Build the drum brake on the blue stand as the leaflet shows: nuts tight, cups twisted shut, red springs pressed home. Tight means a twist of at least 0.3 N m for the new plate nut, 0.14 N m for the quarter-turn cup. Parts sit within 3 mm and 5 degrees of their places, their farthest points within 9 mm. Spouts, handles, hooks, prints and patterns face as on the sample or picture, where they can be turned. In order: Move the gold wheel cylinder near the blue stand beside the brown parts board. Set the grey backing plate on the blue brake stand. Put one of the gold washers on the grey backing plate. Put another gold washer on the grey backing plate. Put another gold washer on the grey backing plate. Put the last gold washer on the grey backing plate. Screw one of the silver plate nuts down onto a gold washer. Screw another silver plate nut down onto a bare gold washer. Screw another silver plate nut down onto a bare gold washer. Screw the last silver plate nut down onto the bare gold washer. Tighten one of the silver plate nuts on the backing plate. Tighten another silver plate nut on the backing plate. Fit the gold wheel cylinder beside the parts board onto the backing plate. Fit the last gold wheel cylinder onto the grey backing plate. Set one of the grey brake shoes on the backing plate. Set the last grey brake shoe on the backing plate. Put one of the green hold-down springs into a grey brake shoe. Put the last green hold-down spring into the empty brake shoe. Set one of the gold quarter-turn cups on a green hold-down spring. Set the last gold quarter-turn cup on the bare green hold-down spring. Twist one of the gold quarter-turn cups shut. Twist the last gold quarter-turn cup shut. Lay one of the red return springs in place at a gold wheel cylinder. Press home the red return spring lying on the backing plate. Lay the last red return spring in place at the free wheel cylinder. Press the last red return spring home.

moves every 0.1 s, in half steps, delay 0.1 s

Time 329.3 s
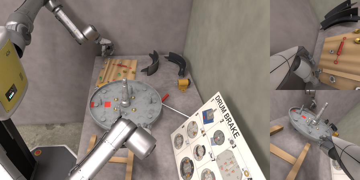C541 R505682366500600501512499599039t531605601i529655605m505666610r481656605e433652295 L452694565500600500419500441013t516470622i518428624m507453580r489456571e361589562

L496532498
L496528498e508524504
L498520497e510518503
Rm501499501
hold
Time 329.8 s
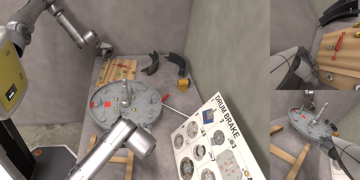C541 R505682366500600501512499599039t531605601i529655605m505665610r481656605e433652295 L452699565500600500419500441013t516470622i518429623m507453580r489456571e362594563

hold
Lt500496500i500503501
Lt501495500i501504501
Rm500499501 L496502498t501495500i501505501
Lt501495500i501505500
Lt501495500i500505500
